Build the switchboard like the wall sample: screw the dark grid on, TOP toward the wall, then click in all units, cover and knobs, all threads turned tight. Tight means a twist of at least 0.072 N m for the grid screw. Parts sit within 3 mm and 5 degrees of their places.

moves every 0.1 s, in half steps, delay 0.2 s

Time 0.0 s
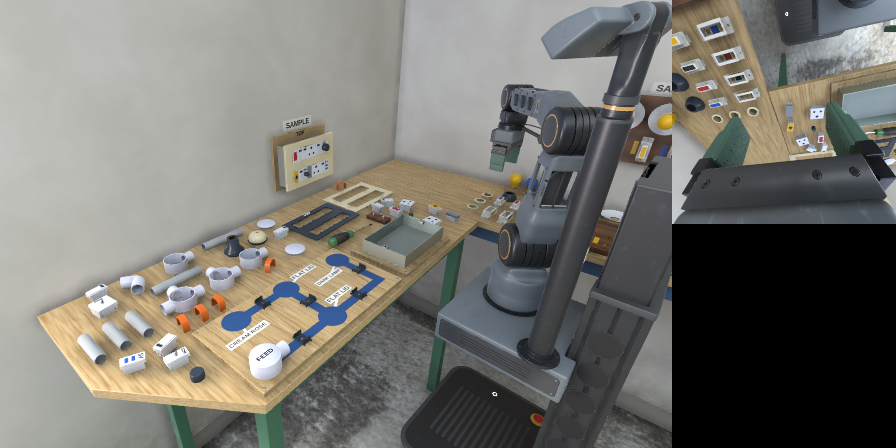C528 R629594538500600500433499425094e624546453

hold
R500496500
R500488500e500488500
R500476500e500474500
R500466500e500464500
R500456500e500460500
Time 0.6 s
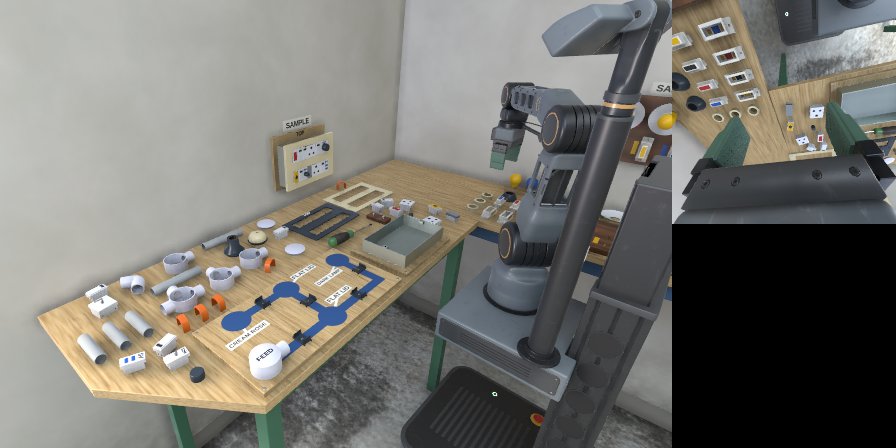C528 R629591538500600500433499425094e624543453

R500448500e500458500
R500452500e500458500
R500460500e500458500
R500458500e500458500
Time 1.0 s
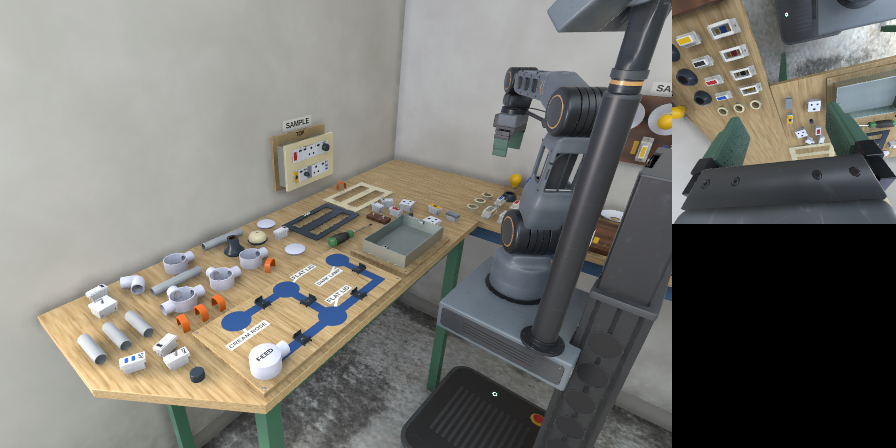C528 R629582538500600500433500425094e624537453

R500456500e500458500
R500458500e500458500
R500460500e500458500
R500460500e500458500
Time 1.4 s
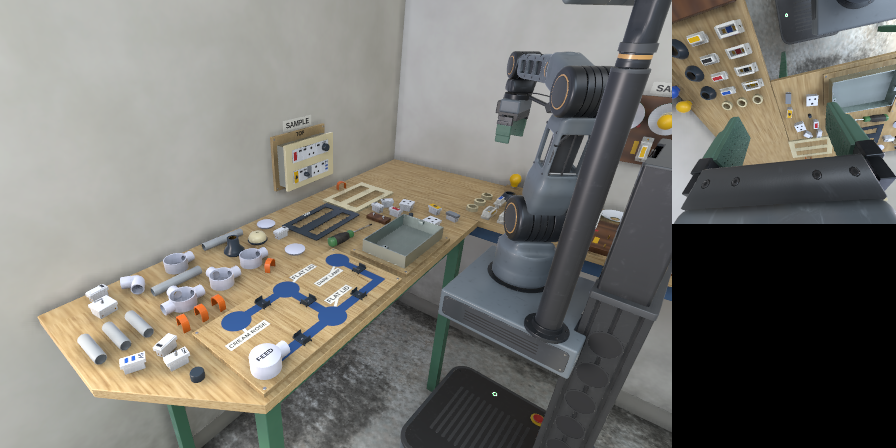C528 R629572538500600500433500425094e624527453

R500460500e500458500
R500460500e500458500
R500460502e500458500
R500460502e500458500
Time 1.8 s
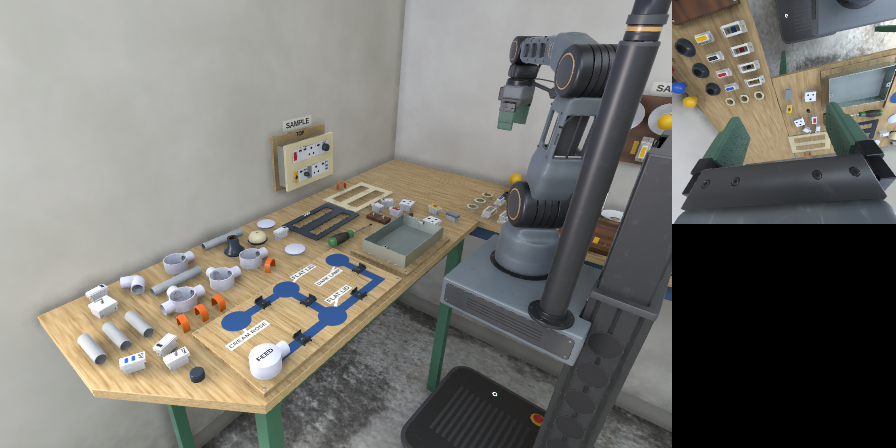C528 R629562538500600500433499425094e624515453

R500458500e500458500
R500460500e500458500
R500470500e500460500
R500484500e500472500
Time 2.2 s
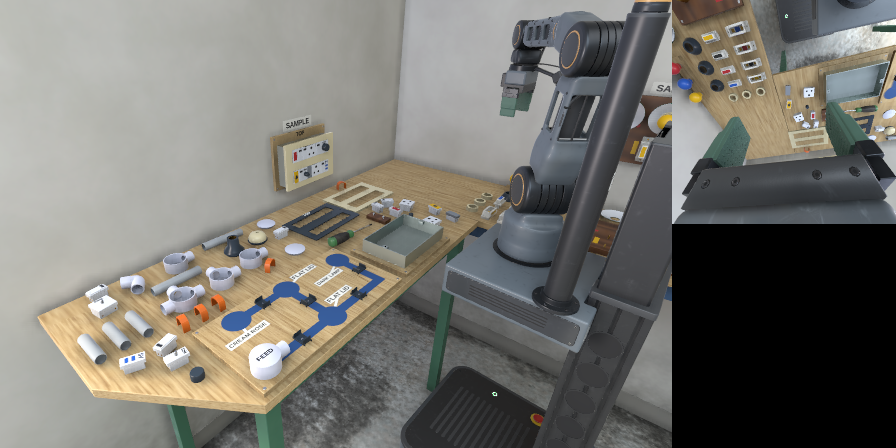C528 R629553538500600500433500425094e624506453

hold
hold
hold
hold
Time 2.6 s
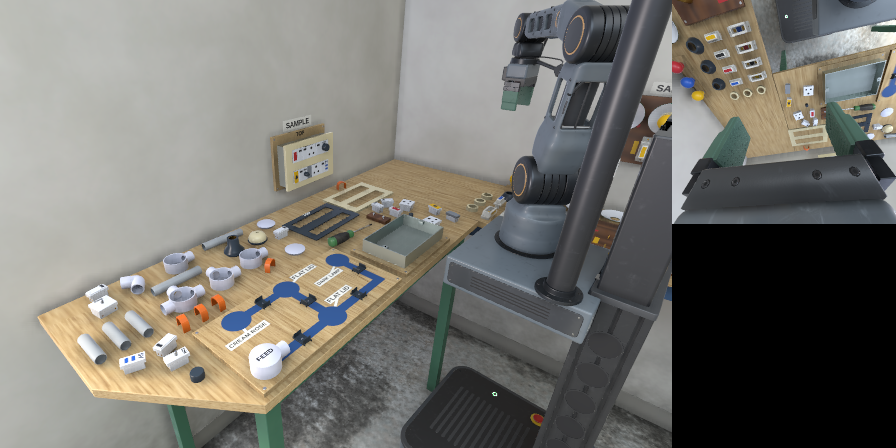C528 R629551538500600500433499425094e624503453

R500498500
B494500499
B480500498
B466500497
B459500496
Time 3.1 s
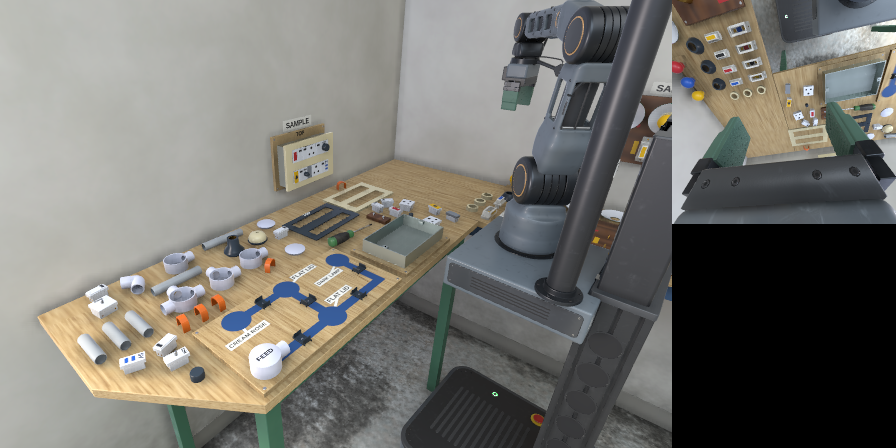C528 R629551537500600499433499426094e627503451

B463500496
B476500497
B494500501
B511500515
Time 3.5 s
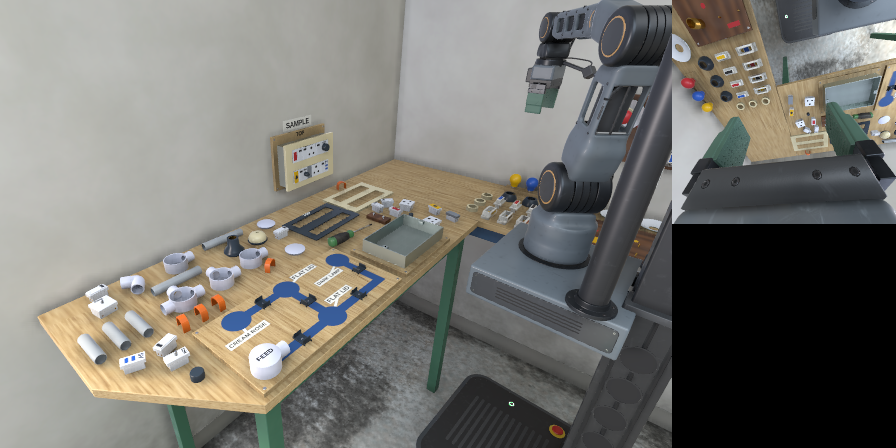C528 R642551526499600500433499426094e636503442

B525501534
R496500502 B534502551
B538502556
B537502551
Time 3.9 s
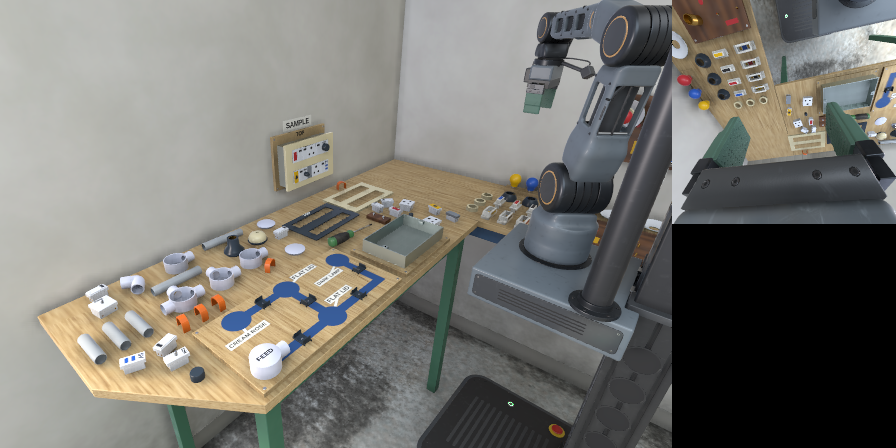C528 R633551529499600500438499422094e632503446

B530501541
B518501524
B506500503
B499500483
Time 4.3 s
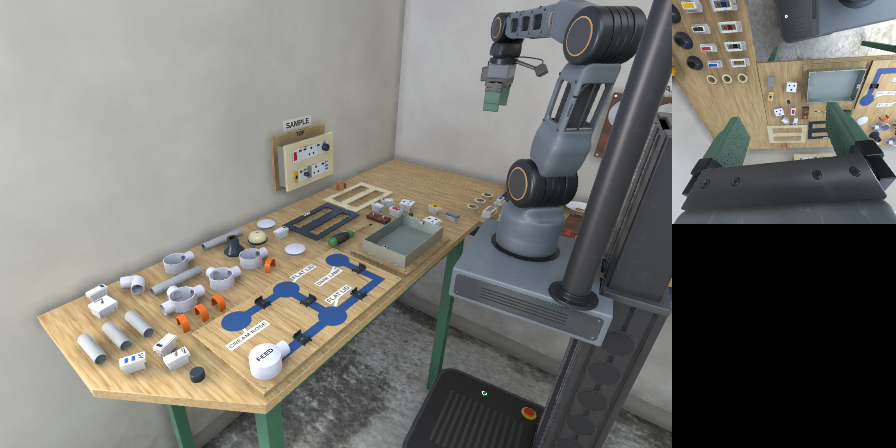C528 R611551535500600499449499414094e623503451

B498500465
R500500502 B499500451
R500500502 B499500441
R502500500 B499500437
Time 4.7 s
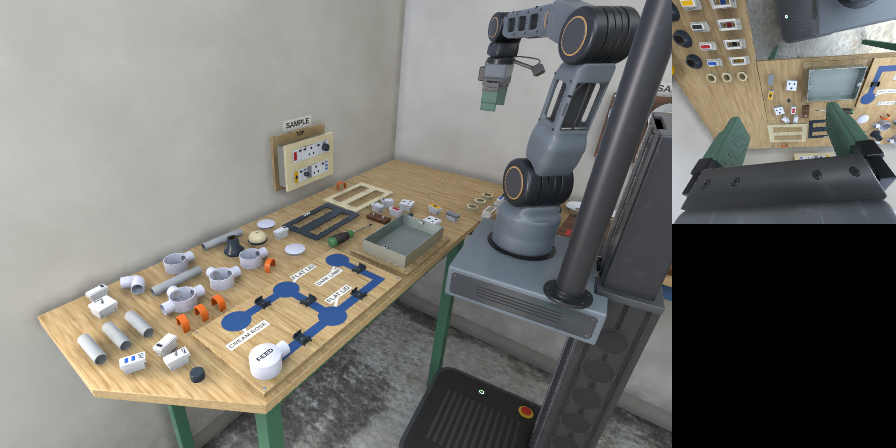C528 R614551536500600500444500417094e621503452

B499500438
B499500445
B499500458
B500500475
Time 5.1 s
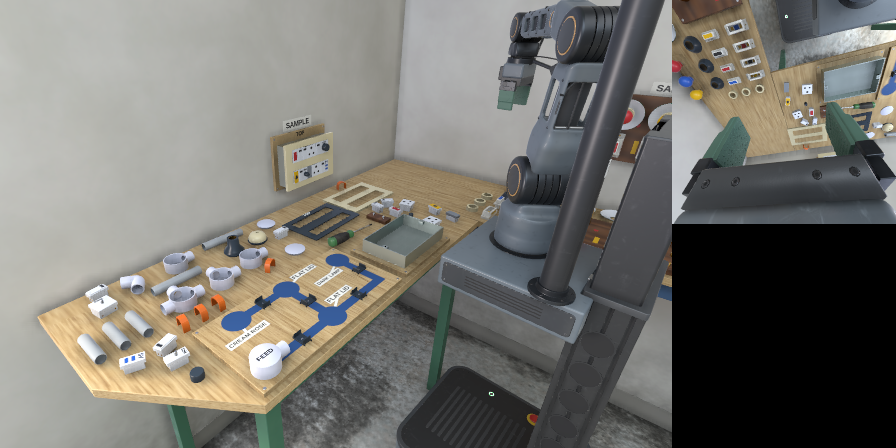C528 R630551538500600500430499429094e620503454

hold
R498500500
R498500500
hold
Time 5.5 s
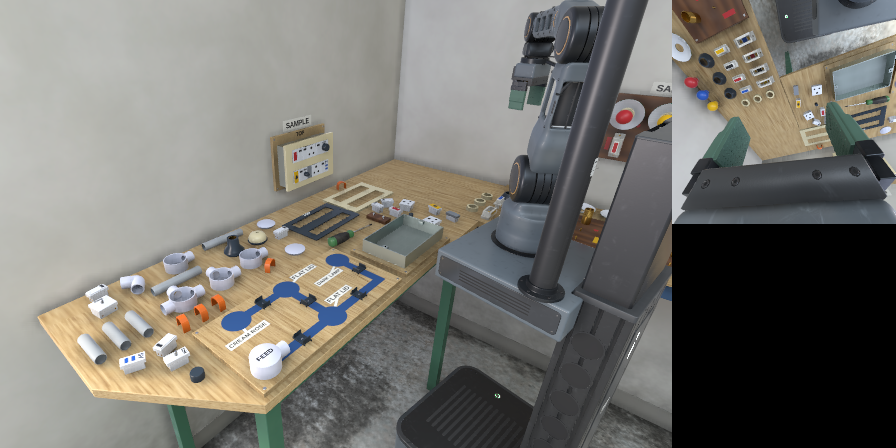C528 R635551538499600500425499434094e620503455

hold
hold
hold
R482500502500498500500
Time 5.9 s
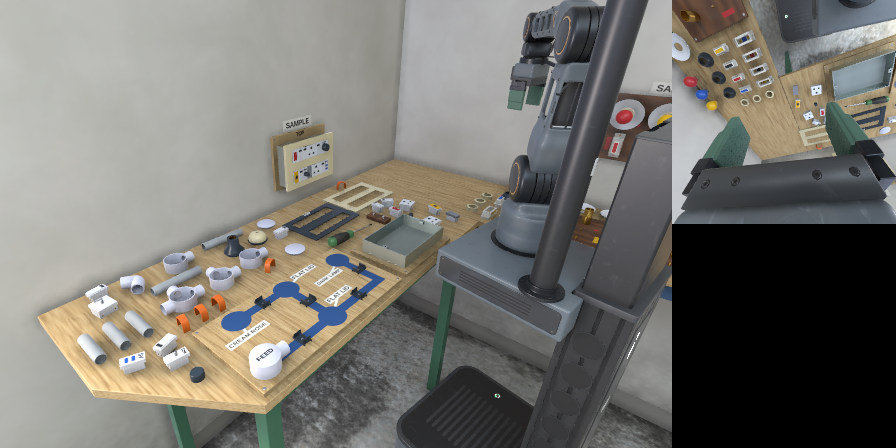C528 R634551538500600500425499434094e620503455

R460500506500494500464
R438500508500486500500
R422500510500478500500
R402500512500470500500
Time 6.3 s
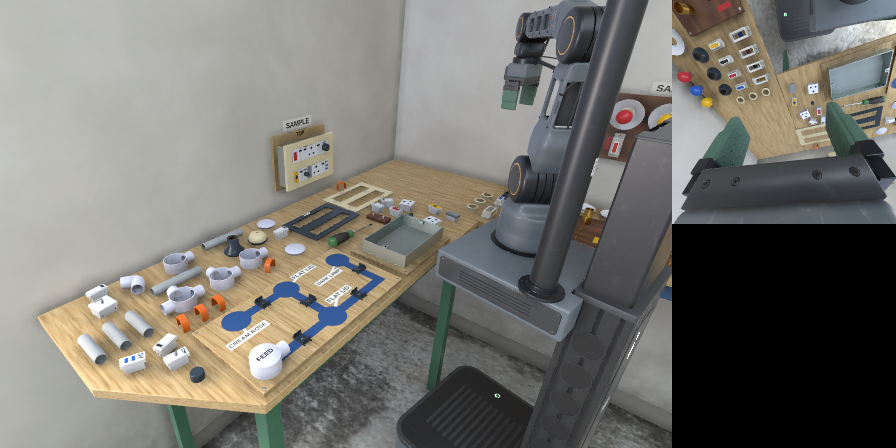C528 R626551539500600500429500430094e622503455

R386500514500464502500
R378500516500460502500
R378498516500456502500
R378498514500454502500
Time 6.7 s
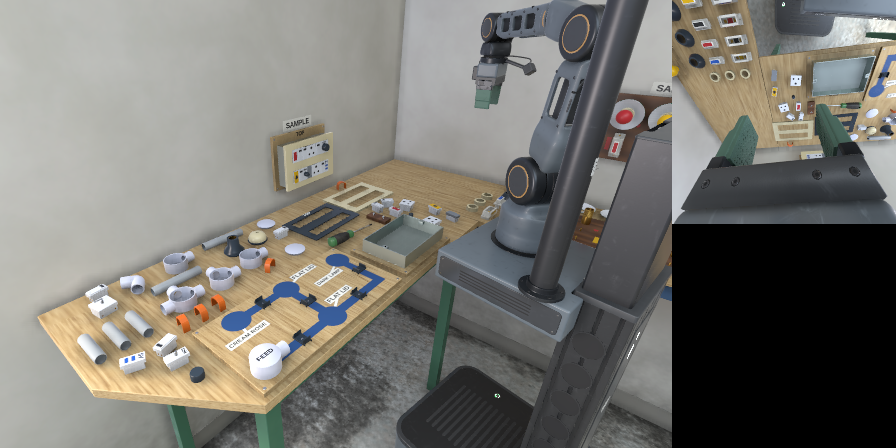C528 R606551542500600499446500416068e625502459

R378500514500454502500
R378500516500452502500
R378500516500452502500
R378502516500452500500
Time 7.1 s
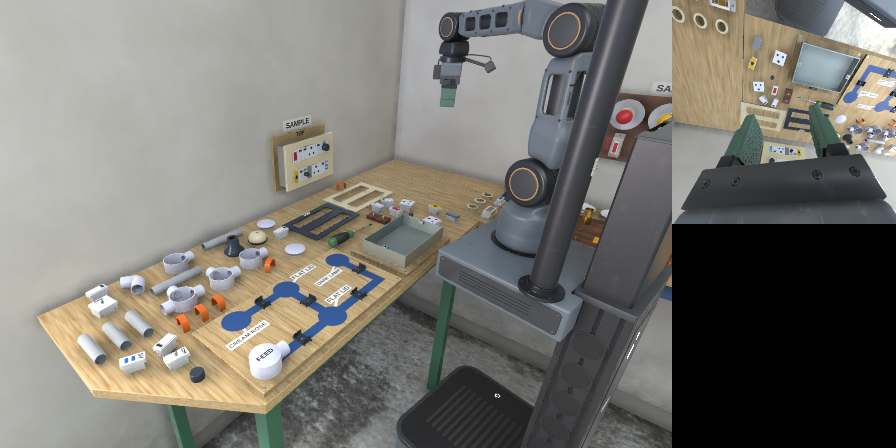C528 R576551546500600499483500401058e621501474

R378504514500450500500
R378510516500450502500
R380518516500452502500
R382528516500452502500
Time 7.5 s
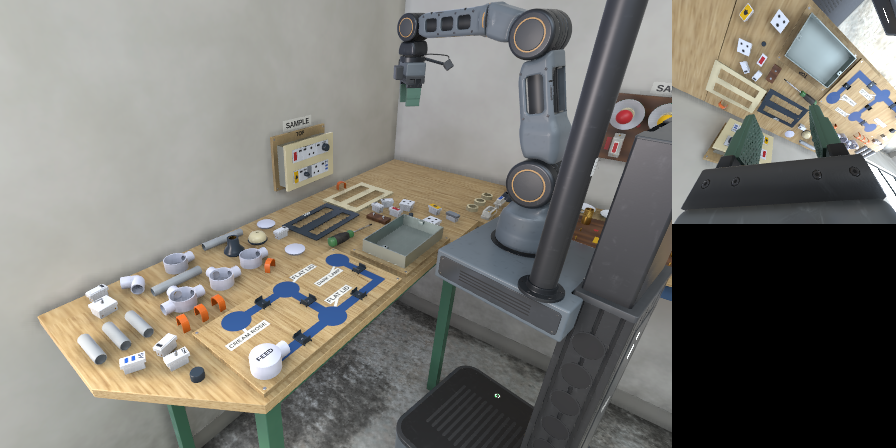C528 R549552549501600499520499402058e607504488

R384538516500452502500
R390548514502456502500
R396560514502458502500
R404574514500458502500
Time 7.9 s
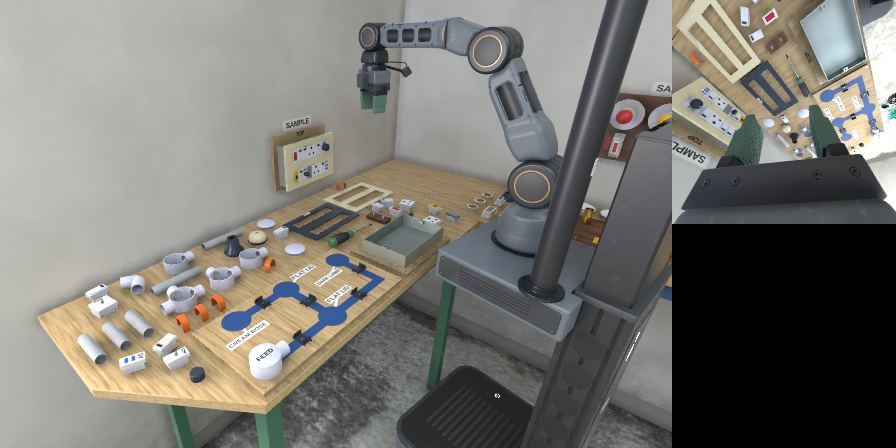C528 R524560553501600500553499415058e589514499

R412586512500460500500
R424594512500468500500
R436602510500476502500
R448610510500486502500
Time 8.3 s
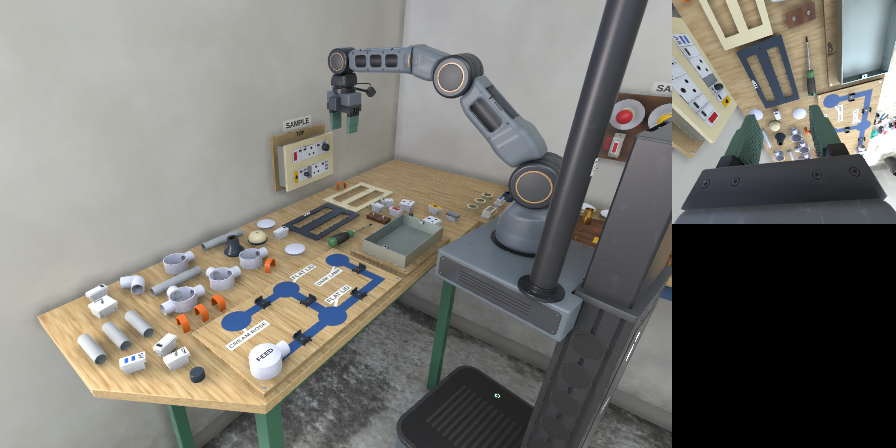C528 R506575555501600500573499432058e576526505

R456614508
R466618506
R474620506
R484620506
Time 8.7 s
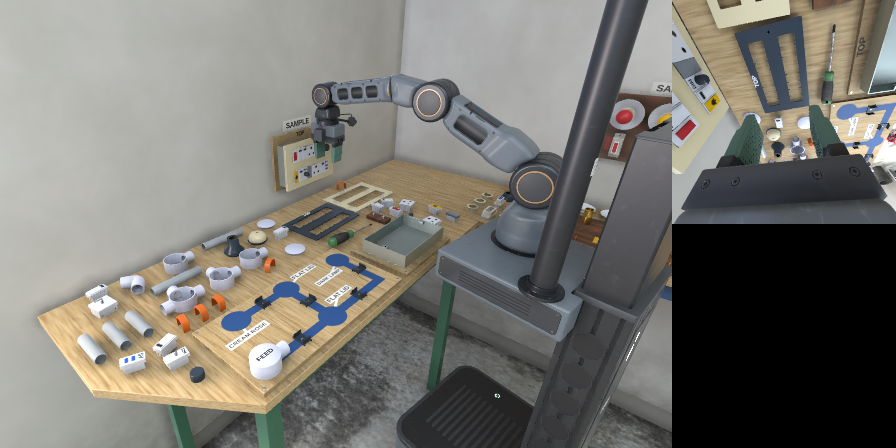C528 R494603556501600500578499438058e564544510

R490618504
R494602502
R498582500
R500560500
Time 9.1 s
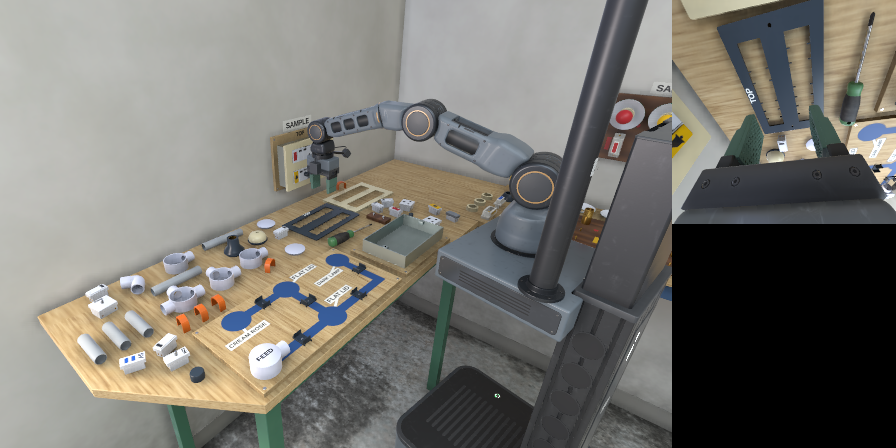C528 R492626557501600500578499438058e561554512

R500542500
R500520500
hold
hold
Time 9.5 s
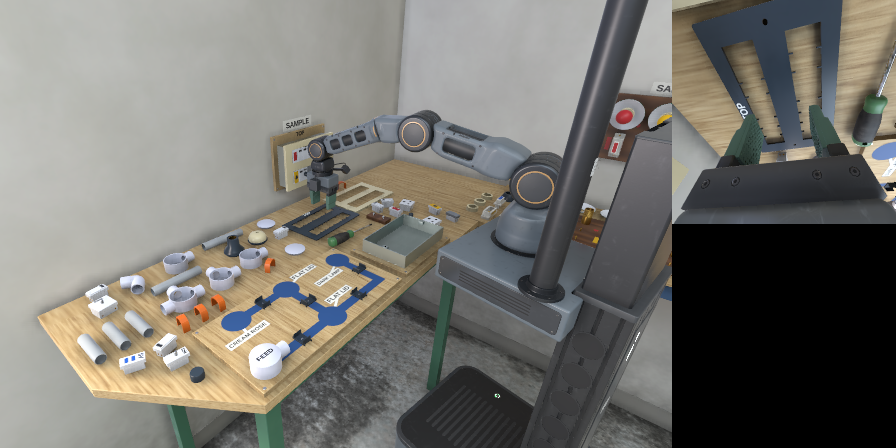C528 R492638557500600500578500438058e559562513

hold
R498514496500498500500
R496530492500496500500
R496544492500496500500
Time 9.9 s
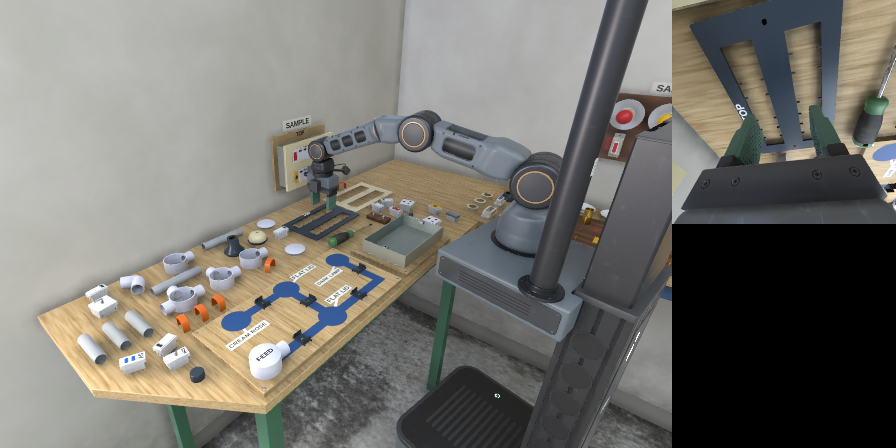C528 R492639556500600500579500438058e559562513

R498548494
R498542496
R498534498
R500522500
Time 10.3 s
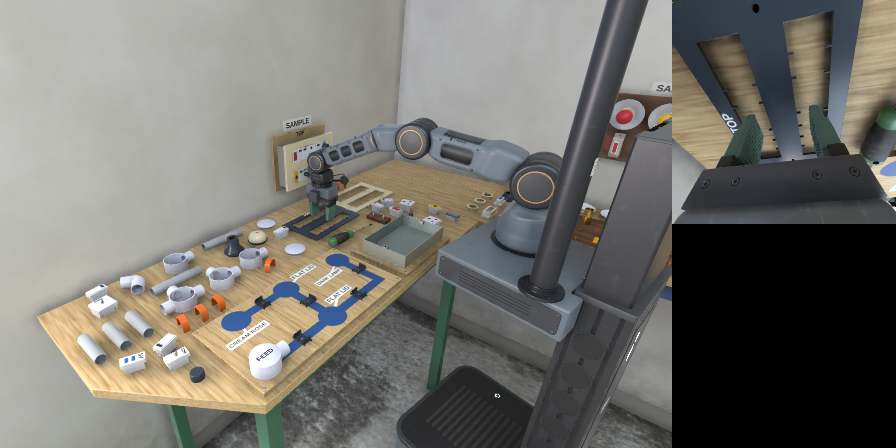C528 R491648555500600500580499440058e558567513

R500512500
hold
hold
R500500500500498500467
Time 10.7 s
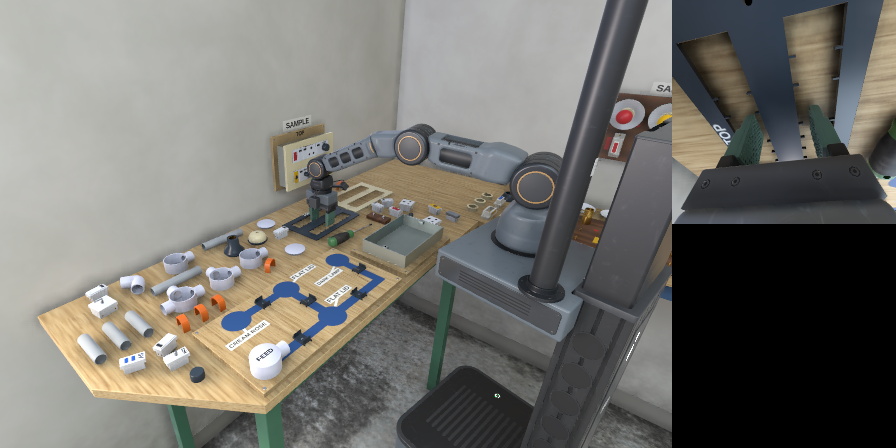C528 R491652555500600500580500440058e557571513

hold
hold
hold
hold
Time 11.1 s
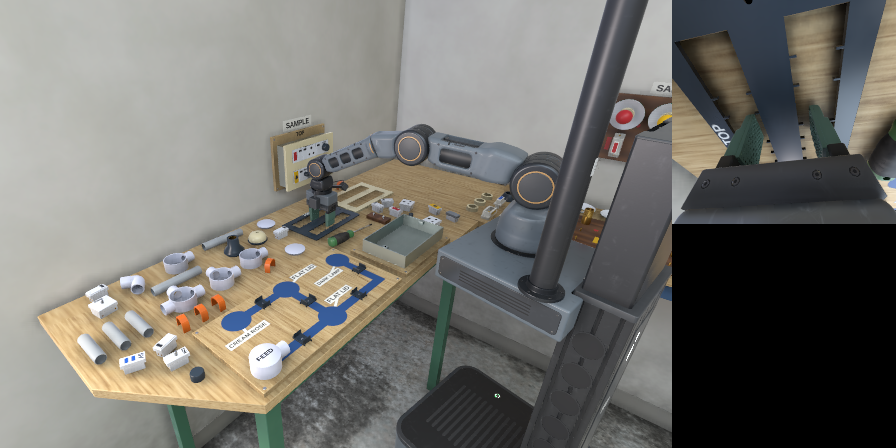C528 R491653555500600500580500440054e557571513

hold
hold
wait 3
R500482502
R500464500
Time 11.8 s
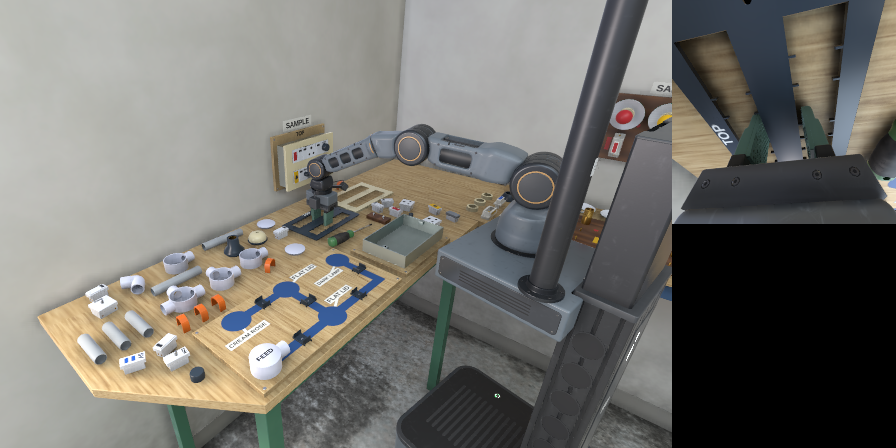C528 R491652555500600500580500440042e557571513

R502442500
R504426498
R518416494
R538418486
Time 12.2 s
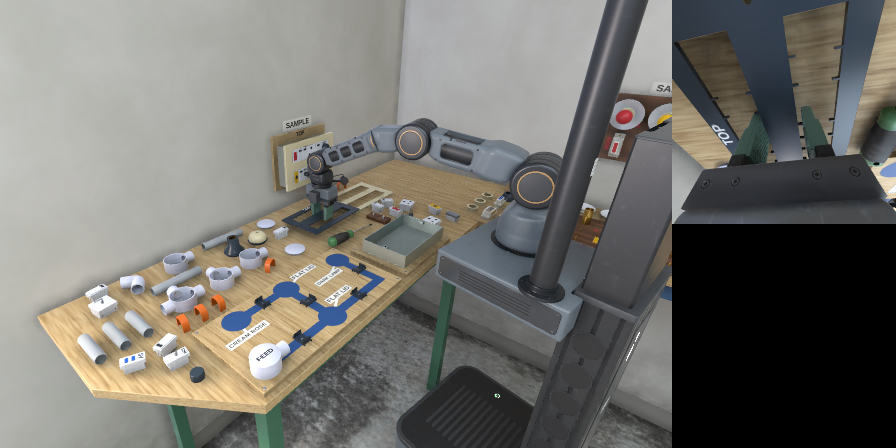C528 R491645555500600500580500440042e558565512

R568446474500502500500
R592478462
R604494458
R604498458500502500500
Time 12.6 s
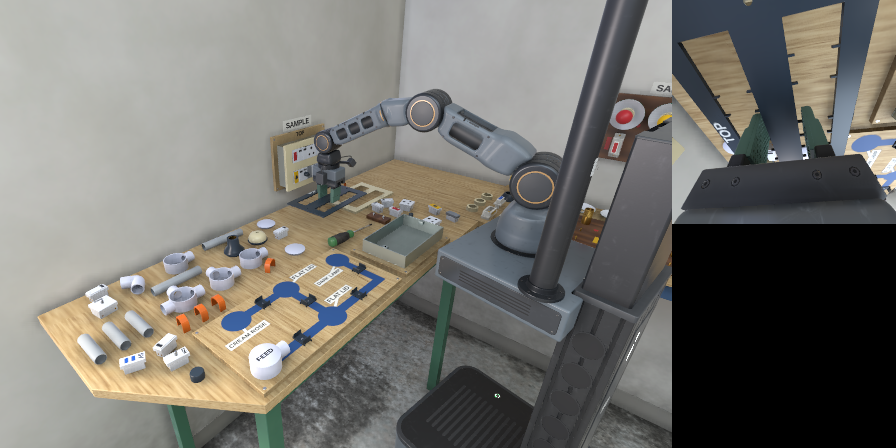C528 R502629550500600500580500440042e567538508

R604502458
R604502458500502498500
R606500460
R606500460498502498500
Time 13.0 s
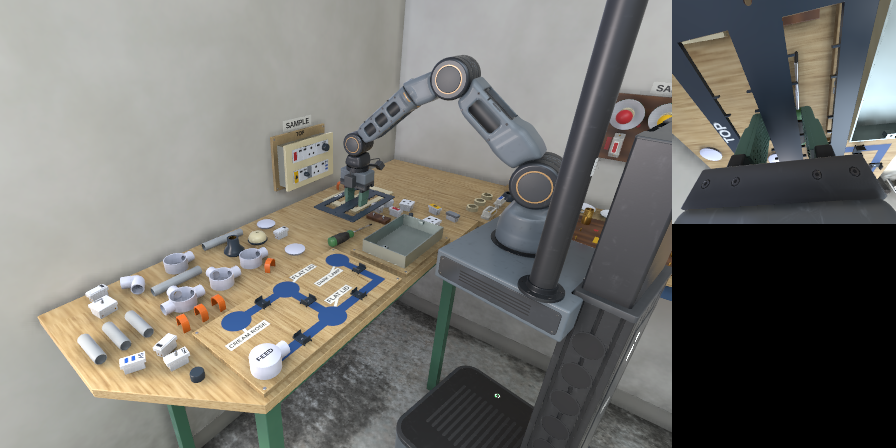C528 R525629541499600501579501439042e579522502

R604502458
R600502460500502500500
R588500466500502500500
R572500472
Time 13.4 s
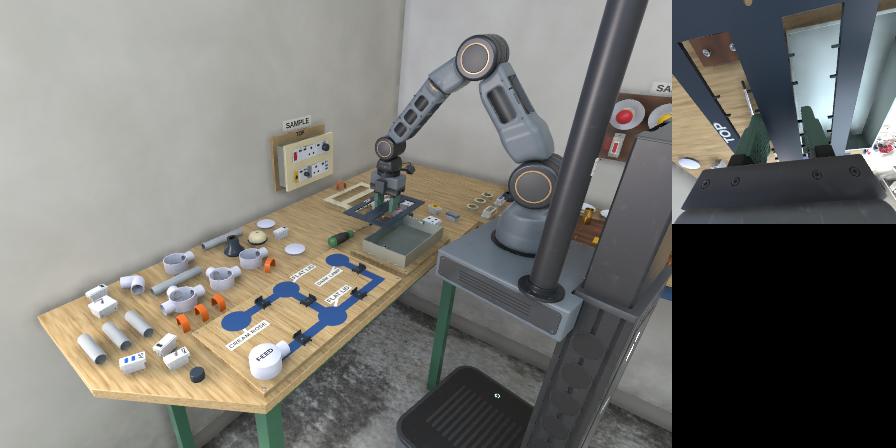C528 R545629533500600500578500438042e589514498

R552500480
R534500486
R518500492
hold
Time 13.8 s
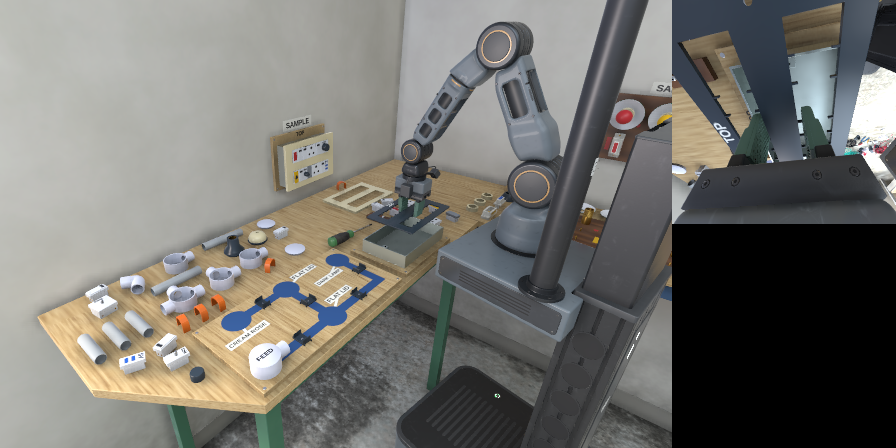C528 R561629526499600500578501437042e598509494

hold
hold
R488502484500502498500
R478506466500502494500
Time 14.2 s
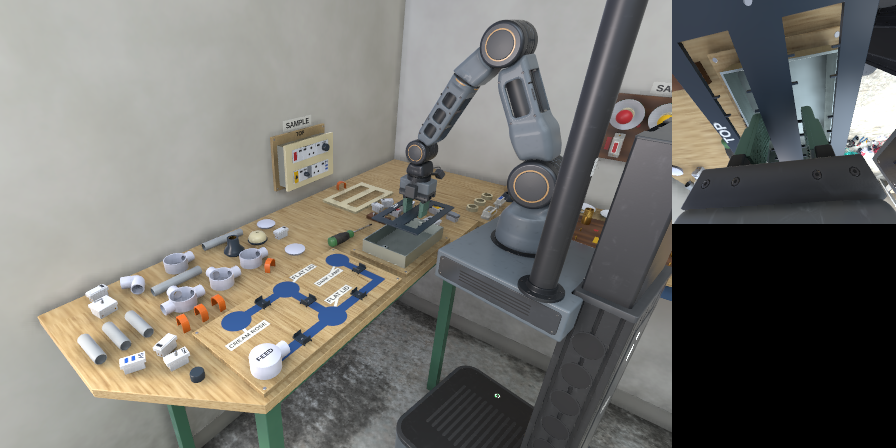C528 R564629525500600500578500437042e599508493

R474512458500500494500
R476518460498500496500
R480524468498500496500
R486526478
